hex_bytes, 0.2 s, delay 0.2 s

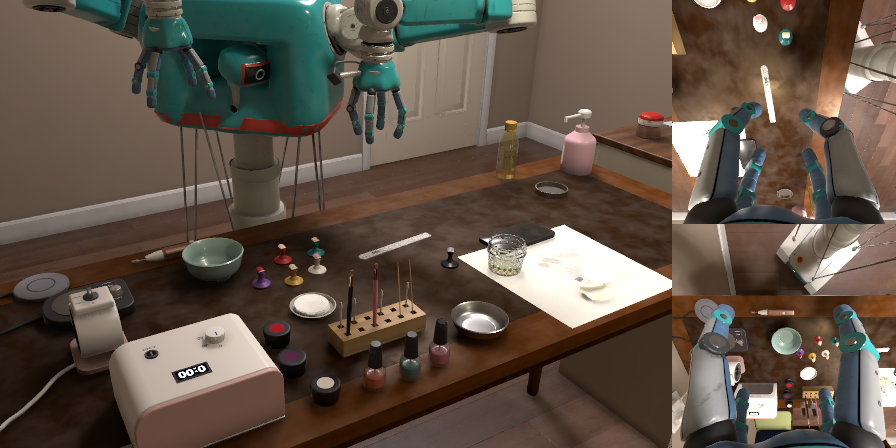R -287 294 1145, 0 100 0, 96 0 -28, 126, tips 0 -73 123, 72 0 123, 0 72 123, -72 0 123. L 73 375 1184, 0 100 0, -96 0 28, 59, tips 0 31 128, 41 0 128, 0 -41 128, -41 0 128. Camera 612, 0 44 90, 100 0 0

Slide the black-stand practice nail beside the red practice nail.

800800800800800800000800800800800800800800800800800800800800800800800800800C468007FC7F37E38007EA80081D7EA81D8007EA
